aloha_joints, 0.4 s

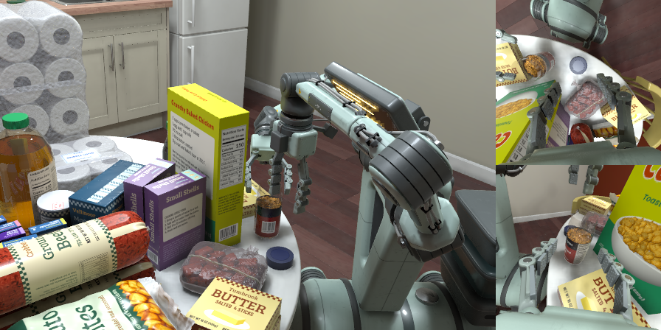R joints 121 81 -121 135 -26 41 -69, 367 -74 95, 0 93 -36, 100 0 0, 82. L joints -33 141 74 120 138 -89 106, 344 98 170, 0 0 -100, -52 85 0, 73. Torso joints 165. Camera 485 997 700, -5 -89 -45, -100 3 6
[-0.575, 2.457, 1.285, 2.101, 2.401, -1.548, 1.844, 0.63, 2.111, 1.422, -2.107, 2.354, -0.454, 0.711, -1.208, 0.71, 0.165]

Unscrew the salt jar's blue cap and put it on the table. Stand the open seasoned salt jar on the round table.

[-0.574, 2.459, 1.286, 2.101, 2.401, -1.548, 1.845, 0.63, 2.137, 1.490, -2.074, 2.323, -0.451, 0.826, -1.184, 0.71, 0.165]
